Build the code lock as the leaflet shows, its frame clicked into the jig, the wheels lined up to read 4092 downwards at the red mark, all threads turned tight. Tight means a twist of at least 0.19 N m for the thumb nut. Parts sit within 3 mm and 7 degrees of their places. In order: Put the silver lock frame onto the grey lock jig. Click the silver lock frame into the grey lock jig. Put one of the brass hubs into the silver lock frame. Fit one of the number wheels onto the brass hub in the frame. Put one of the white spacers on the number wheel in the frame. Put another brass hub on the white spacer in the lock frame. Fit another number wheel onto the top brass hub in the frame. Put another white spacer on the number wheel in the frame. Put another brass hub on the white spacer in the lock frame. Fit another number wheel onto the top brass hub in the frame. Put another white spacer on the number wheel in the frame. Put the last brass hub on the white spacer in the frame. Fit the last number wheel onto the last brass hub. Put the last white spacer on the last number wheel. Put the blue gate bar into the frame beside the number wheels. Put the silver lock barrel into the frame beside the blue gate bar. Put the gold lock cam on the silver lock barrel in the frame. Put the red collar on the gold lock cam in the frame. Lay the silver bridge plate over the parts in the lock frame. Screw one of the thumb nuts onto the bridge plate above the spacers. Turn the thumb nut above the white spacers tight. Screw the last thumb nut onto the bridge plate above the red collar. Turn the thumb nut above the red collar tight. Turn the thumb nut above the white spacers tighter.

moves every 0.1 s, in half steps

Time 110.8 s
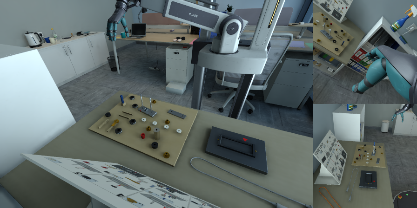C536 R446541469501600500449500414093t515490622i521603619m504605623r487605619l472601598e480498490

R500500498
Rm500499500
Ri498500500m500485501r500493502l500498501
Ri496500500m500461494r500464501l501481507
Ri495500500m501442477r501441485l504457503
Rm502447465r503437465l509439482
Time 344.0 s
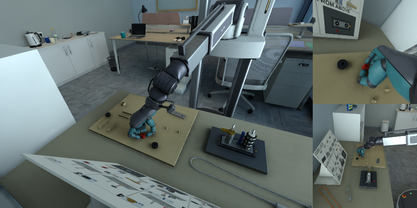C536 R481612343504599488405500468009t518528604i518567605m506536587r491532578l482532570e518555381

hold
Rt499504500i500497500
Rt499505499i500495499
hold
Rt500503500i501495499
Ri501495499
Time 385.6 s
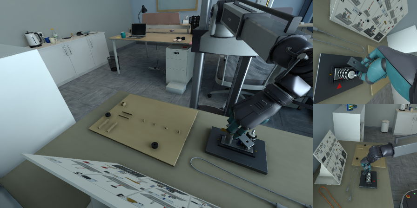C536 R560589327497595532409510461022t515529622i523565623m506566623r492530573l483530564e587534350

Rr500499496l501500497
Rt501512496r500499496l501500497
hold
R498500502498500500500r500499496l500500498
R498496502490500501500
R498494502482498501500r500500496l500501499
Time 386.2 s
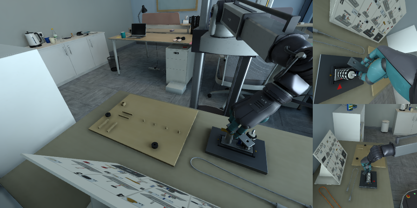C536 R560588327496596527409508460022t514528622i523564623m506565623r492528567l483530559e587534352

R500492504476494504500
R500490506470492504500
R501490508468492502500r500500497l501501499
R499492508468490502500
R500492506472488500500
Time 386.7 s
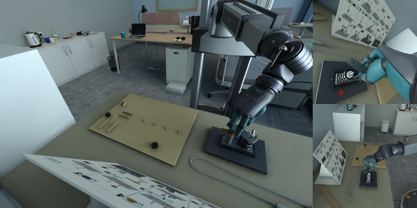C536 R561586328492600500413493452021t514528622i523564623m506565623r492529565l483531556e589534367

R500490506474486498500
R498490506479486494500
R496492504485484493500
R496496502490482495500
R498498504494482494500
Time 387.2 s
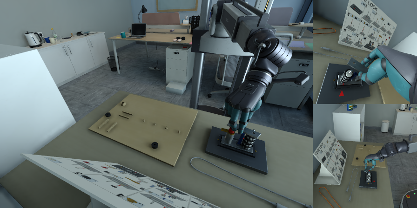C536 R561584328498599484420489441022t514528622i523564623m506565623r492528564l483531556e585535379

hold
R498500500500496500500
hold
hold
hold
R498498500504492496500
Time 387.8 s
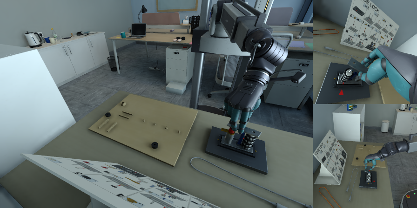C536 R561584328499599484422489438022t514528622i523564623m506565623r492528564l483531556e584535381

R498498500507484491500
R498498500509476491500
R500498500508470495500t503513497i499495499
R500498502506470500500
R500500504504472502500
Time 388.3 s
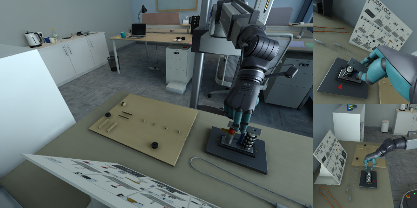C536 R562584329506599491436497423022t514528622i523564623m506565623r492528564l483531556e578532381

R500500502502478502500
R500500500500484502500
R500500500
R500500500500498500500
R498500500
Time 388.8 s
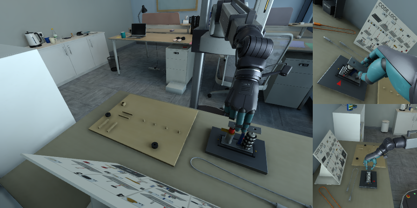C536 R562584329506600494449497414022t515528622i523564623m506565623r492528564l483531556e576532382

hold
hold
R498500500504496498500
R498500500506492496500
R498500500506496498500t501513496i500494499m500495498
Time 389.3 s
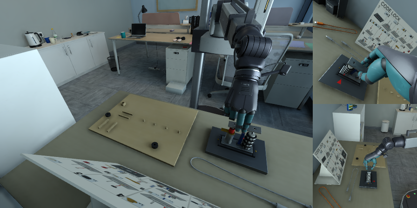C536 R562584329507600496451501413022t515528622i523564623m506565623r492528564l483531556e574531382

hold
R498500500504500502500
R498500498504500506500
R500502498503500508500
R500502500502500506500
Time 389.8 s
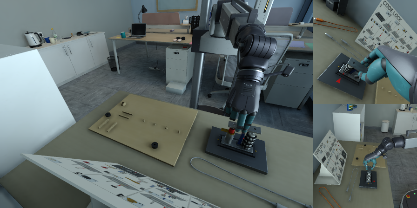C536 R562585329504600500451501413022t515528622i524564623m507565623r492528564l483531556e576531380

R500500500502500504500
hold
hold
R498502500500500502500
R498504498502500504500
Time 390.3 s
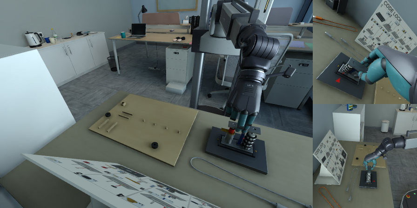C536 R563585329501600501451501413022t515528622i524564623m507565623r492528564l483531556e577531380

R498506498
R496508500500502500500
R496508500
R498506500
R498504500
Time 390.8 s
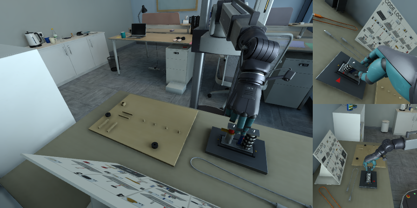C536 R562587329500600501450501413022t515528622i524564623m507565623r492528564l483531556e577533379

R498504500
hold
R498502500
hold
hold
hold
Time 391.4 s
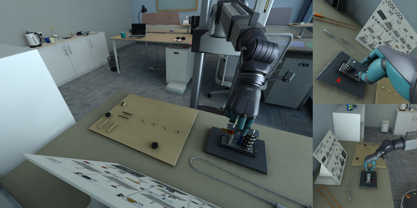C536 R562588329500600501450501413022t515528622i524564623m507565623r492528564l483531556e577533379

R498500498498502500500
R498500498498504500500
R498500500500504500500
R498500500500504502500
R498500498502502504500
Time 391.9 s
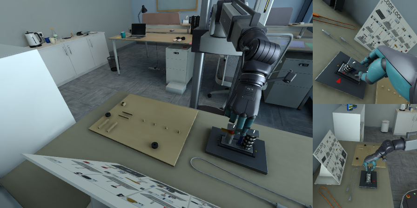C536 R562588329499600501448500415022t514528622i524564623m507565623r492528564l483531556e578534379

R498500498502500506500
R498502498502498506500
R500502500504498506500
hold
R498500498502500502500t503514496i499496499
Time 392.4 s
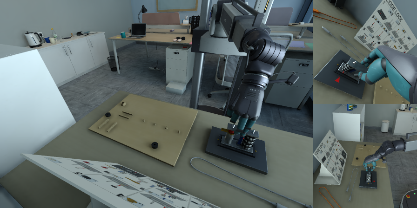C536 R562588329495600503449500414022t514528622i524564623m507565623r492528564l483531556e580534378

R498500500500500502500
R498500500
hold
hold
Rt502511497i500496499m499496499
Rt501504499i500499500m500499500r500500499
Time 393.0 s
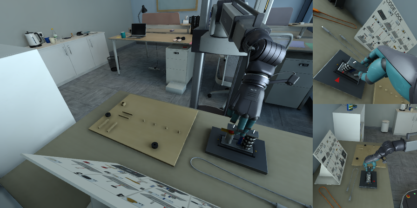C536 R562588329494600503449500414022t515528622i524564623m507566623r492528564l483531556e580534378

Rt500499500i500501500m500501500r500501500
Rr499500500
Rt500499500i500501500m500501500r499500500
Rt500499500i500501500m500501500r500499500
Rt500497500i500503500m500503500
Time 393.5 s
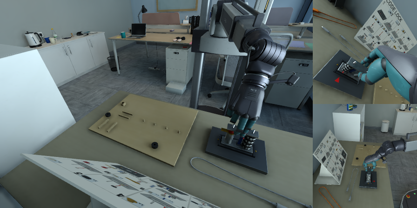C536 R562588329494600503449500414025t514526622i524566623m507567623r492529565l483531556e580534378

Rt501496500i500506500m500504500r500500503l500499504
Rt501497500i500505500r499501506l499500505
Rt501500500l499501510
Ri500501499r500500505
Rr500501503l500500503
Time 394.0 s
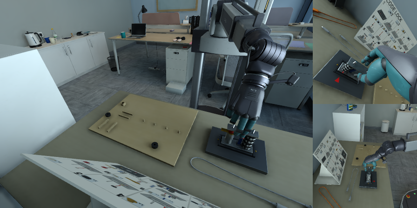C536 R562588329494600503449500414033t515523622i524571623m507571623r492529572l482531564e580534378

Rr500501503l500501502
Rr500501503l500501502
hold
Rr500501503l500501502
Rl500500504
R498498500
R498484500
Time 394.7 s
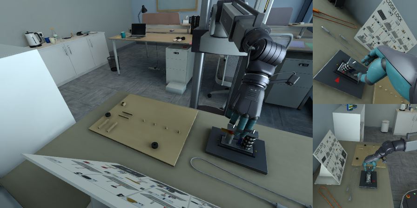C536 R562588329494600503449500414032t515524622i524571623m507571623r492531578l482532570e580534378

R494470500
R480464500500496500500
R460470501500488498500
R424494502500478496500
R392520502500470496500
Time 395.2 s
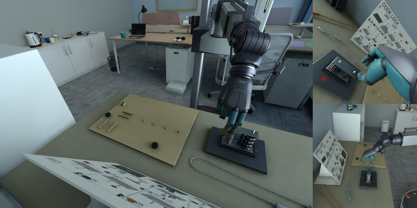C536 R550582329495600503459501409032t515524622i524571623m507571623r492531578l482532570e570528379

R380532501500466496500
R376534504500464496500
R376534504500464496500
R378534503498466498500
R378532503498466498500
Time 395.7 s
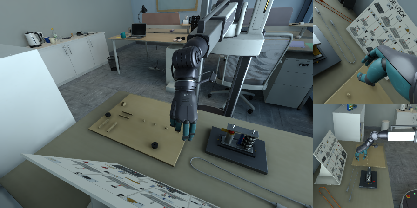C536 R517591330498600501492501400032t515524622i524571623m507571623r492531578l482532570e533536379

R382532503500466496500
R392530502500468496500
R408528503500474498500
R442528502500484500500
R478528500500494500500
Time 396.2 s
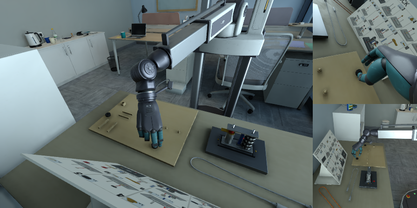C536 R495599331501600501515501401032t515524622i524571623m507571623r492531578l482532570e502544377

R496518500
hold
R500500500
hold
R498502500500498500500
R494510502500490500500
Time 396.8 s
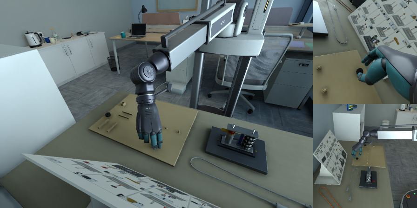C536 R494601331500600501516501401032t515524622i524571623m507571623r492531578l482532570e501546377

R490520505500484500500t500503499m500498500
R492526503500488500500t500506499i500496500m500495500
R496528500m500495500
R500518500m500495500
Rt500503500i500496500m500495500
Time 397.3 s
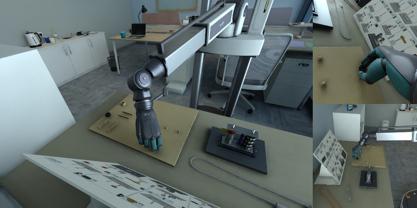C536 R493607331500600501524501403023t515529622i524568623m507566623r492531578l482532570e498551376

Rt500503500i500496500m500495500
R498500500i500496500m500499500
Rt500498500i500496500
Rt500501500i500499500m500498499
Rt500506498i499498499m499495498r500500499l501500499
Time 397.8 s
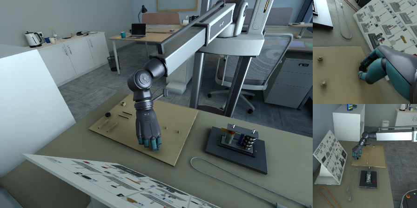C536 R493607331500600501524501403020t515528622i524564623m507564623r492531578l482532570e498551376

Rt501511497i499498499m499493498r500499496l501499497
Rt500508498m500496499l502499496
Rt500508498m500496499r500499496
Ri500496499m500495498r500499496l502499496
Rt500508498r500499496l501499496
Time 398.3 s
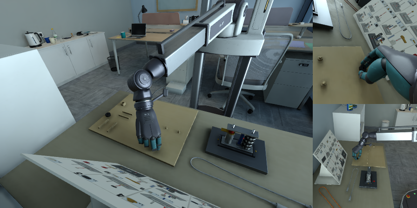C536 R493607331500600501524501403018t515531622i523564623m506563623r492530575l483531566e498551376

Rr500499496
Rt501509497r500499496l501500496
Rr500499496
Rt501510497r500499496l501500497
Rm500494498r500499496l500500498
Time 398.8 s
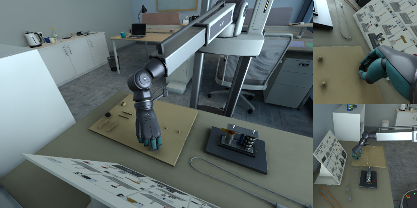C536 R493607331500600501524501403017t516531622i524564622m506562623r492528569l484530560e498551376

Ri499496499r500500496
Rt500510497l500501499
R500498500r500500497l500501499
R502484500500498500500l500501499
R510468499500496500500t500511497r499500497
